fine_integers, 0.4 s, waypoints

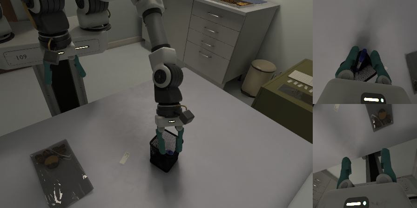R 403 -11 256, 0 0 -100, 0 -100 0, 72. L 658 180 122, 53 -20 -82, -36 -93 -1, 28. Camera 903 -46 551, -63 43 -65, 51 86 7
40280,-1058,25648,31391,-5,-16,7200,65768,17967,12155,28506,-5400,8934,2801

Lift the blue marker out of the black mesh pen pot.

40223,-1063,25646,31394,-14,-16,7200,66136,17797,11531,28564,-5281,9017,2801
